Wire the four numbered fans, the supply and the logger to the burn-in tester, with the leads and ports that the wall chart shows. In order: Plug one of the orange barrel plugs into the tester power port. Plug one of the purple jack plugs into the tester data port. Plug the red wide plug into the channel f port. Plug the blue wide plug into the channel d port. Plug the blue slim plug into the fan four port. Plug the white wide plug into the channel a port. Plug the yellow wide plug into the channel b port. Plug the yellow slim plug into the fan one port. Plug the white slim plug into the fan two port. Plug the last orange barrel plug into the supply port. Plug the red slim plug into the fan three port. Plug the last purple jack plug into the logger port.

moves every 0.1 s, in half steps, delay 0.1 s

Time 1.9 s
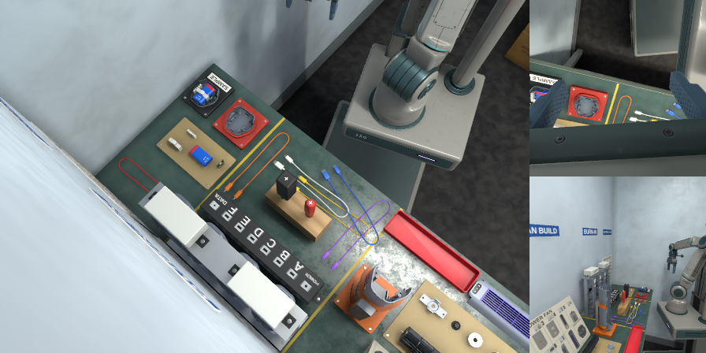C569 R513755463500600500593500464110e600681452

hold
R492504494502496501500
R479512488506488502495
R462524478512480504500
R448532470517472504497
R442536464517468507500
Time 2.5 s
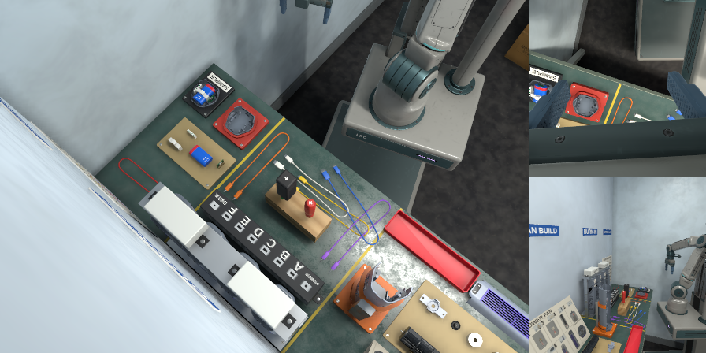C569 R507760460498600507597504476102e594679450

R439536461517466507497
R441534463517464510500
R442534461516464512497
R446532462515464513500
R449528461514464515497
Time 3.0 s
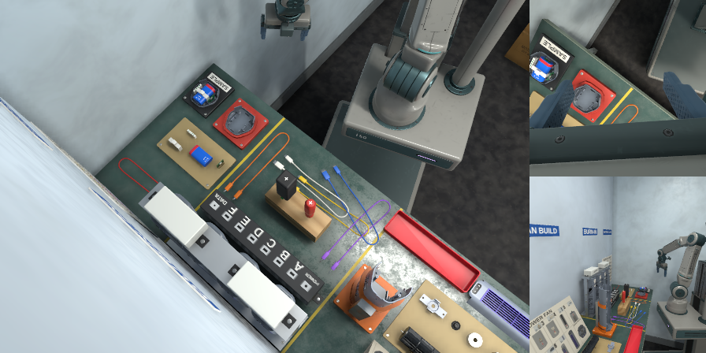C569 R492769450486597519599513507096e582676441

R452526461512464514500
R455526460512464514496
R457526460512464514500
R460524459511462515497
R462522461510462514500
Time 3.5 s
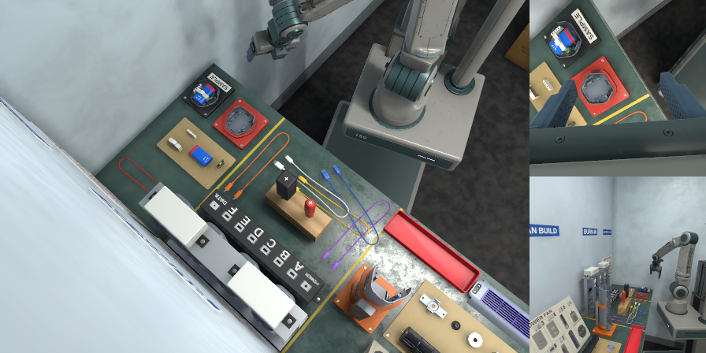C569 R480776439466592522588523542086e575675433

R463522459510462514497
R464522457511464513500
R469522458511464513497
R471522457511462513500
R473522456511462513497
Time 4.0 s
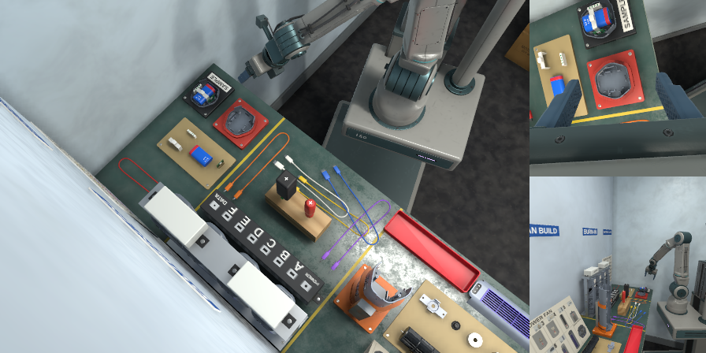C569 R472782429450585516567525570077e569674423

R475522455509462511500
R475520455509462511496
R479522458509462511500
R480522456509462511497
R481522454510462510500
